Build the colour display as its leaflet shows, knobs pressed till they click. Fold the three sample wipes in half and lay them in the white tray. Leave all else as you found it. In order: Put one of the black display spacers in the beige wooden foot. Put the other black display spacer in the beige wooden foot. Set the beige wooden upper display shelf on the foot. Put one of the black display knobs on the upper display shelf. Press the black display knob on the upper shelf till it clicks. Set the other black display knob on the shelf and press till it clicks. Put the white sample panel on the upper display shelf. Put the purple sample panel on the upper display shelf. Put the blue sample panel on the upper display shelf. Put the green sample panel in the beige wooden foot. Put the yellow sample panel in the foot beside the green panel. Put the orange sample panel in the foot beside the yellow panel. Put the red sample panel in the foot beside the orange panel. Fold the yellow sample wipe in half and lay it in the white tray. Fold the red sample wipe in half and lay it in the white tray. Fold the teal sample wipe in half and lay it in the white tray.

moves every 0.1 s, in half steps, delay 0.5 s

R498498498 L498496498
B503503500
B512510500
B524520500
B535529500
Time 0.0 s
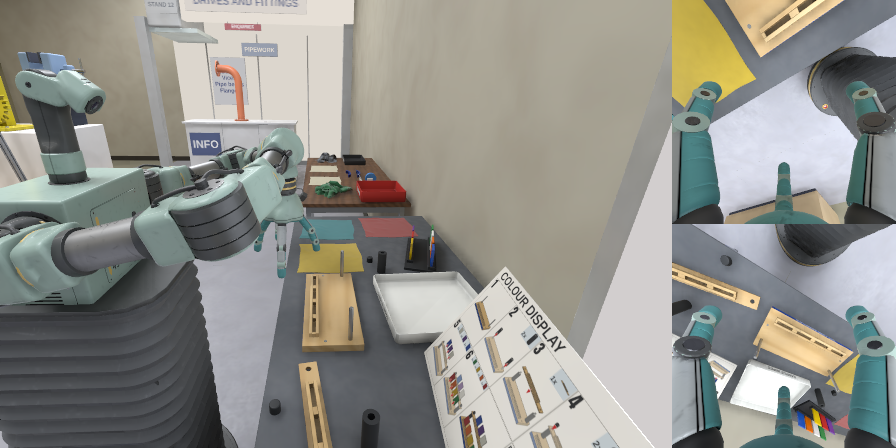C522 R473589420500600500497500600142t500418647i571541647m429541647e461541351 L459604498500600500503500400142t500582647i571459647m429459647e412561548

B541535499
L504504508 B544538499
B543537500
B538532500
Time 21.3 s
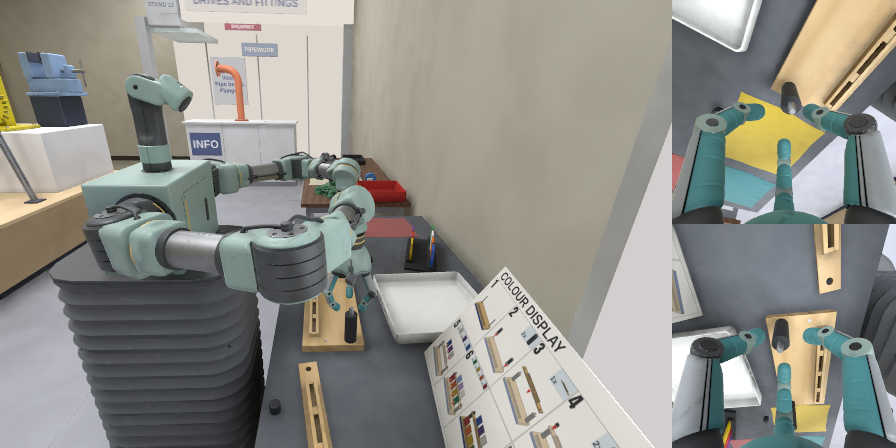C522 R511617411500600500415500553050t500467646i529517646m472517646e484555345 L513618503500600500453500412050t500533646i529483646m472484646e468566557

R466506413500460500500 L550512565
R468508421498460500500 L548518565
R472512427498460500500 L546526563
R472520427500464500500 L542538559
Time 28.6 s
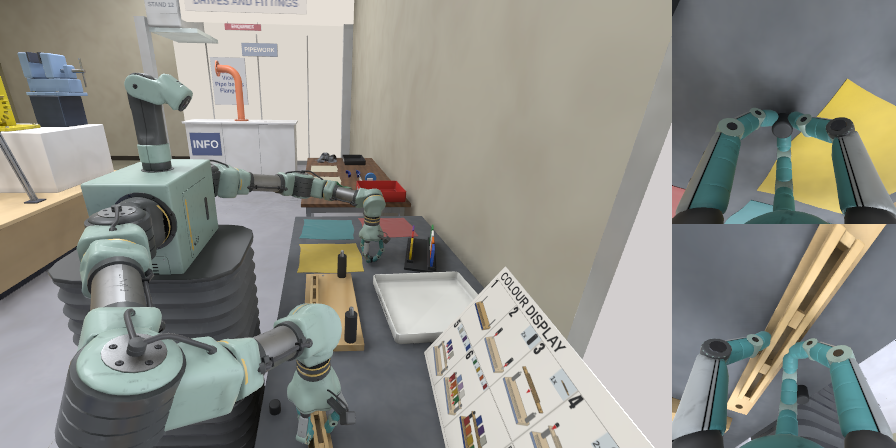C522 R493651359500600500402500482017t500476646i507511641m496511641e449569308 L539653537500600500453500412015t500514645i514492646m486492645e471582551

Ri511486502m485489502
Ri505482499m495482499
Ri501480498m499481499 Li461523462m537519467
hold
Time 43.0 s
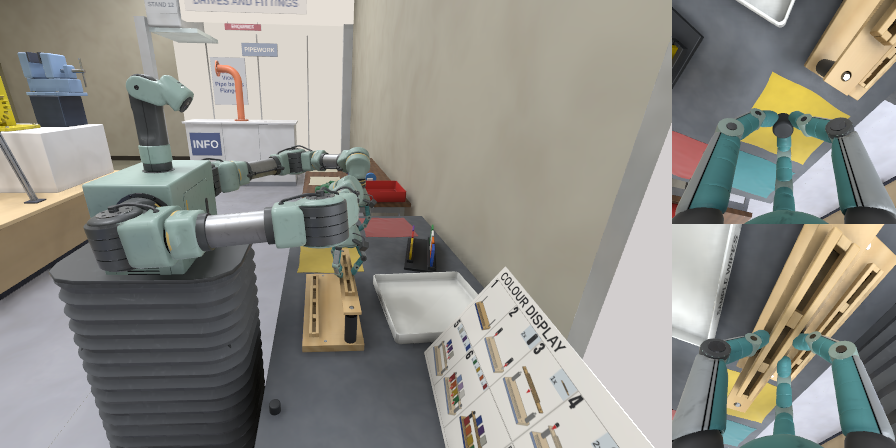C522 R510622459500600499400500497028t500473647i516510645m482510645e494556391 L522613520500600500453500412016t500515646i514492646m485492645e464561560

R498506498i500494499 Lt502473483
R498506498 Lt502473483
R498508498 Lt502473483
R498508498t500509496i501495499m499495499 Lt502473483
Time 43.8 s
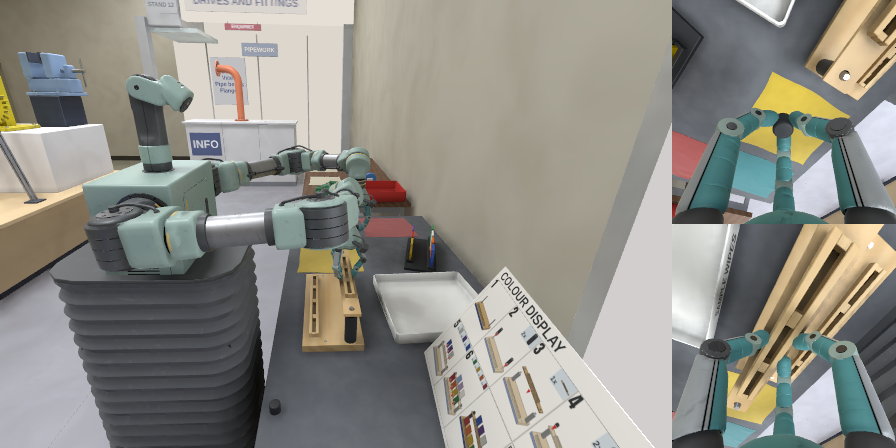C522 R510624459500600499400500497029t500473647i516510645m482510645e495558391 L522613520500600500453500412016t500515646i514492646m486491645e464561560

R498496498m504492497 Lt502473483
Rt500513495 Lt502473483
Ri498492497 Lt502473483
Rm502492497 Lt502473483
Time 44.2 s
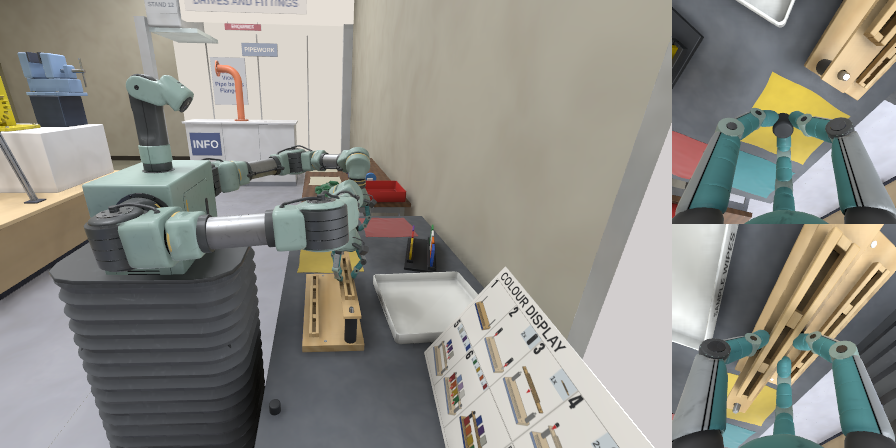C522 R510625459500600499400500497029t500473647i516510645m482511645e495558391 L522613520500600500453500412016t500515646i514492646m486491645e464561560

Lt502473483
Ri499491498m502492498 Lt502473483
R496498496t500510496i498495499m502495499 Lt502473483
Rt500504499i500497500m501498500 Lt502473483
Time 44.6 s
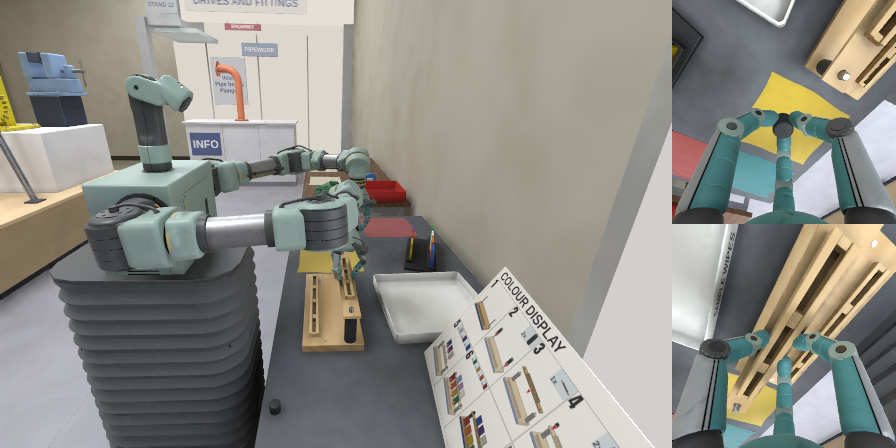C522 R510626459500600499400500497028t500473646i516510645m483510645e495558391 L522613520500600500453500412016t500515646i514492646m486491645e464561560

Rt500499500i501500500m499500500 Lt502473483
Rt500498500i502501500m498501500 Lt502473483
R498498498t500497500i503501500m497501500 Lt502473483
Rt500497500i504502500m496502500 Lt502473483
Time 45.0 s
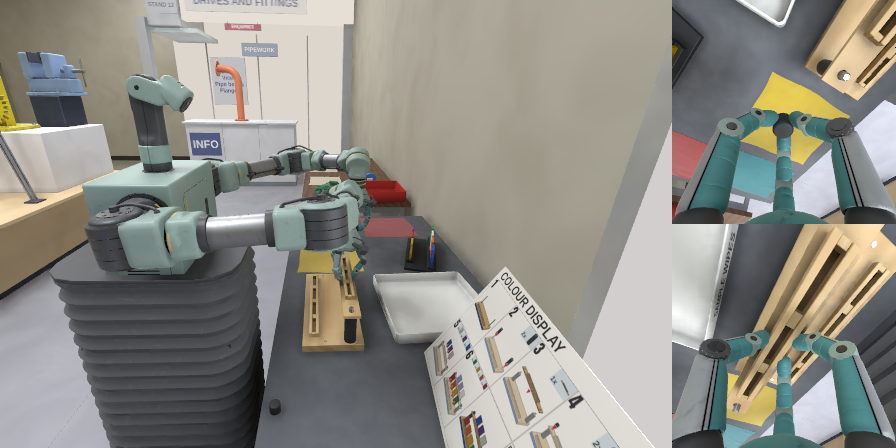C522 R510625459500600499400500497028t500473646i516510645m483510645e495558391 L522613520500600500453500412016t500515646i514492646m486491645e464561560

Rt500495500i509505501m492504501 Lt502473483
Rt500498500i509504501m492504501 Lt502473483
Ri507503501 Lt502473483
Lt502473482i459522457
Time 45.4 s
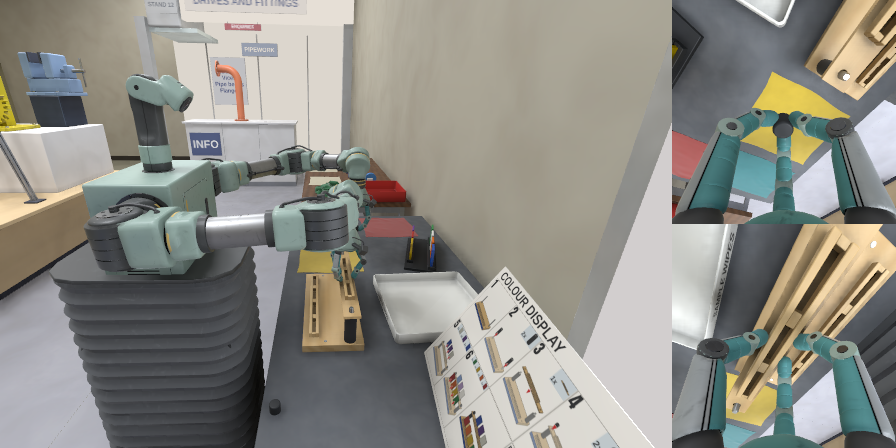C522 R510625459500600499400500497032t500471647i517511645m482511645e495558390 L522613520500600500453500412016t500515646i514492646m486491645e464561560

Lt502473482
Ri501501500m499501501 Lt502473483
Lt502473483
Rm499500500 Lt502473483
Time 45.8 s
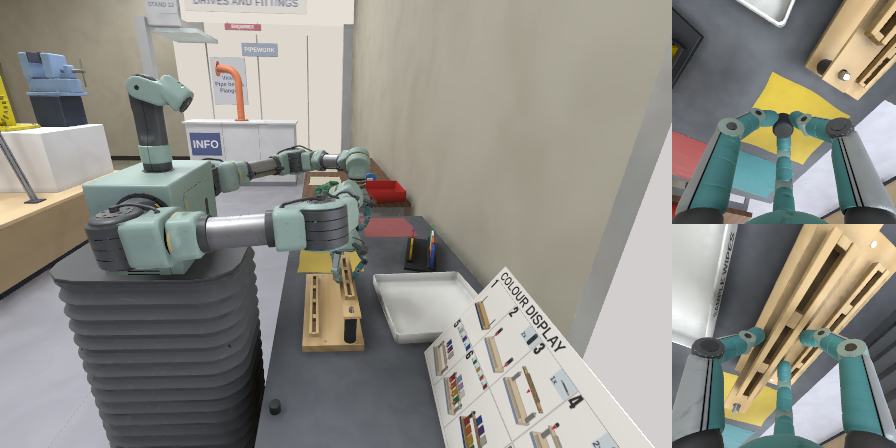C522 R510626459500600499400500497046t500467647i526515646m474515646e495558391 L522613520500600500453500412016t500515646i514492646m486491645e464561560

Ri501500500 Lt502473483
Lt502473483
Lt502473483
R498496498 Lt502473483m537515472
R498480498 L496498494t502473483
R496460496 L492498490t502473483
R491438482 L488498484t502473483
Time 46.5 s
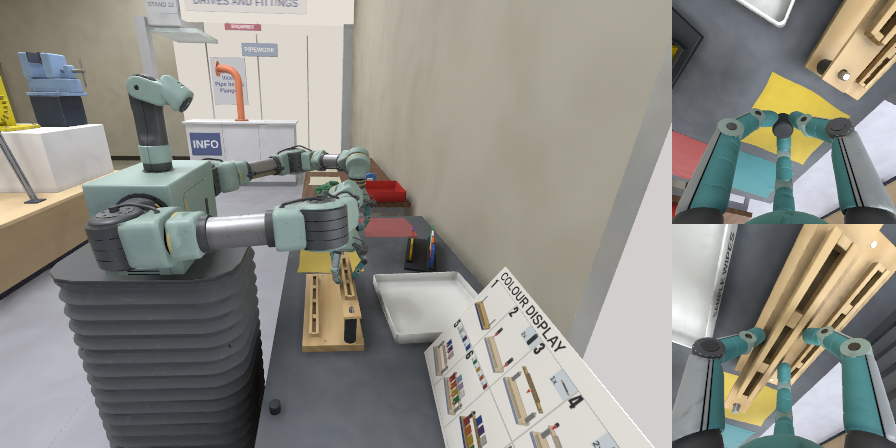C522 R510626459500600499400500497050t500467647i529516647m471516646e495558391 L522613520500600500453500412016t500514646i514492646m485491645e464561560

R483426462 L485498480t502473483
R472438435500508498500 L485500476t502473483
R462462411500516498500 L483500472t502473483
R455484397500520500500 L483502472t502473483
R453496389500520500500 L483502472t502474483
R451502387500518500500 L483502474t502474483
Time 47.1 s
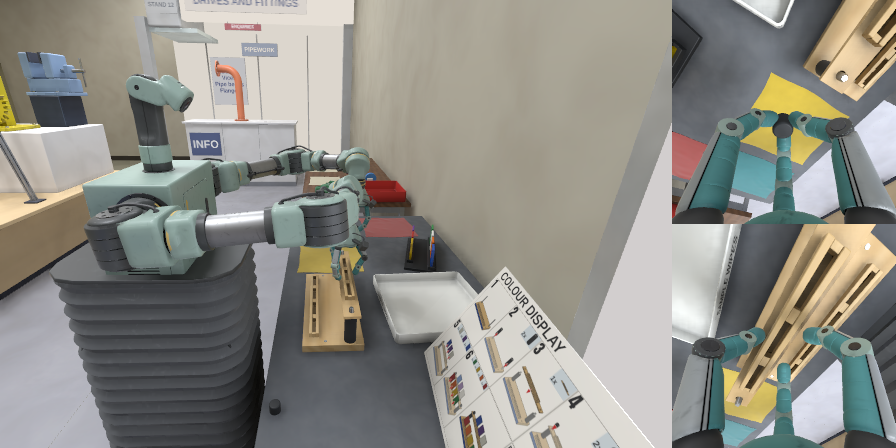C522 R509621459500600499400500497050t500467647i529516647m471516646e494555390 L522613519500600500453500412016t500514646i514492646m485491645e464562560

R451504387500518500500 L483500474t502473483
R449504387500518502500 L483500474t502473483
R449504387500518502500 L483500474t502474483
R449506387500520502500 L485500474t502474483
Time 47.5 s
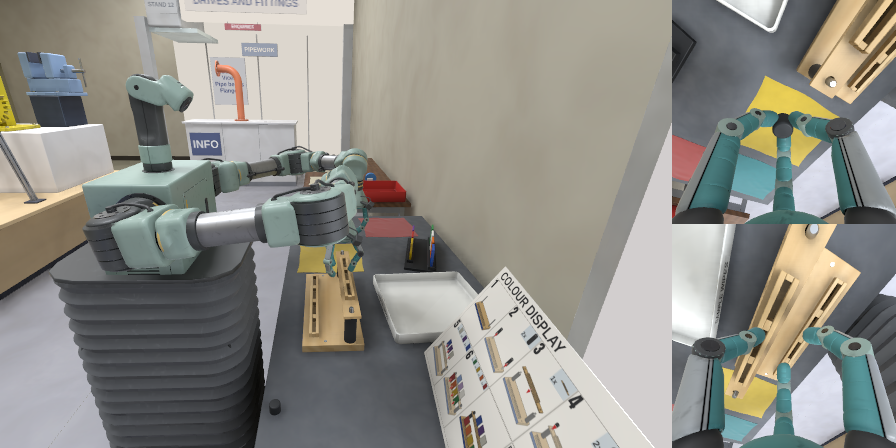C522 R505614447501600500400501503050t500467647i529516647m471516646e493550377 L520614515500600500453500412016t500514646i514492646m485491645e465562560

R449512387500520500500 L485500474t502474483
R449520389500520500500 L485502474t502474483
R449526391500520500500 L483502474t502474483
R451536393500518502500 L483504474t502474483
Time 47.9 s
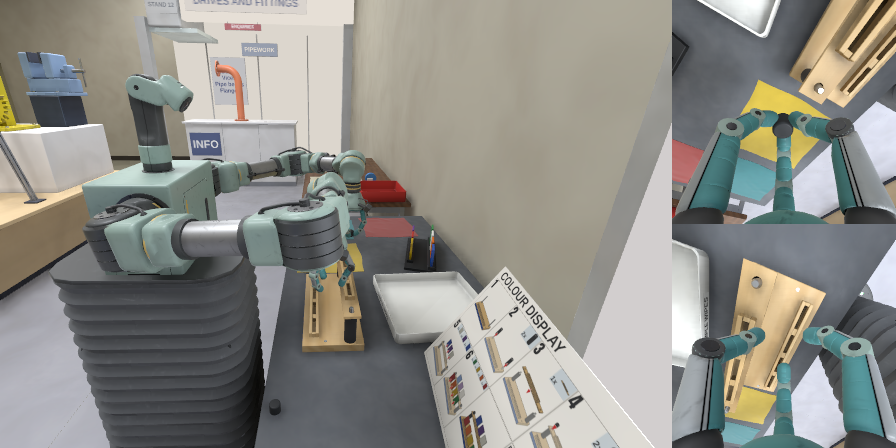C522 R497614429501600500401501513050t500467647i529516647m471516646e490551359 L517614512500600500453500412016t500514646i514492646m485491645e465563559

R451542397498518500500 L483506476t502474483
R451552401498516500500 L485510476t502474484
R451560407498516500500 L487512478t502474484
R452566411500516500500 L487516480t502474483
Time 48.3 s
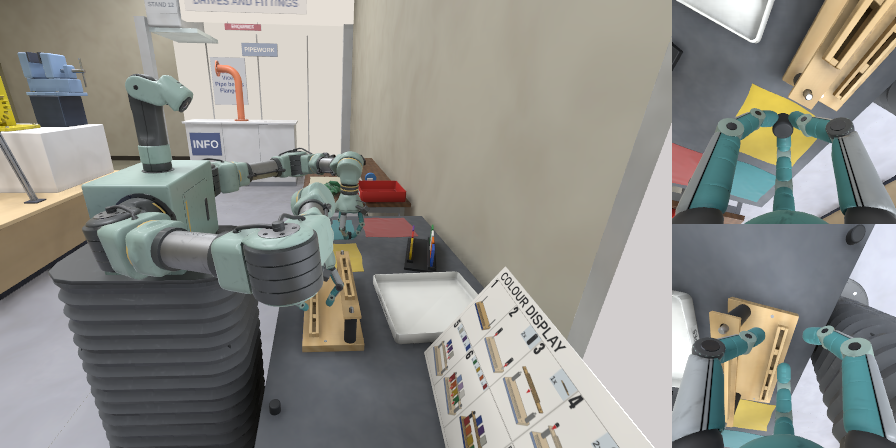C522 R490616411501600500403501524050t500467647i529516647m471516646e482554341 L515615508500600500453500412016t500515646i514492646m485491645e466564558

R454570415500516500500 L487516482t502474483
R458566421500516500500 L488518484t502474483
R462558431500514500500 L490516486t502474484
R470546445500512500500 L492512490t502474484
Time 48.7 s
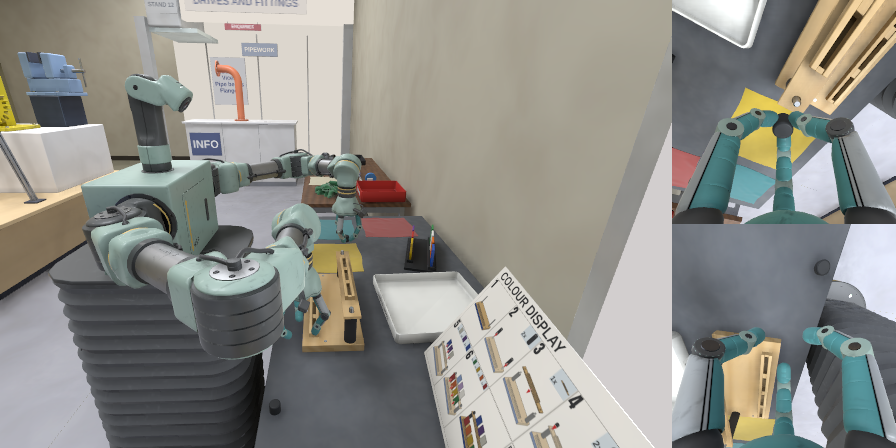C522 R482624393501600500406501535050t500467647i529516647m471516646e468561322 L513616503500600500453500412016t500515646i514492646m485491645e468565557

R475536459500510500500 L494508494t502474483
R483522474 L496504496t502474483i460522458
Lt502474483
Lt502474484
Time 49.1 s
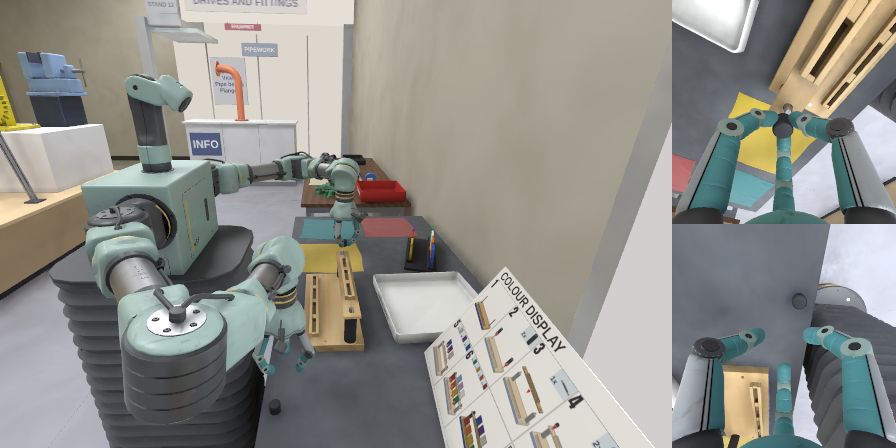C522 R476634381501600500409501542050t500467647i529516647m471516646e458566313 L511619500500600500453500412016t500515646i514492646m485491645e468567556

Lt502474484
Lt502474484
Lt502474483
Lt502474483m537514472
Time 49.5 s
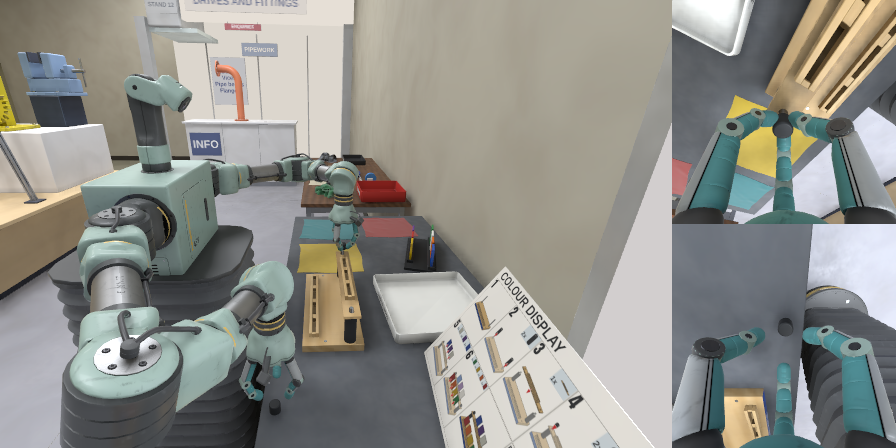C522 R471641373501600500412500547050t500467647i529516647m471516646e449569307 L510621499500600500453500412016t500515646i514492646m485491645e469568556

Lt502474484
R498498502 L496498504t502474484
R500498504 Lt502474484
Lt502474483m536516472
L498498502t503476484i459511458m531529470
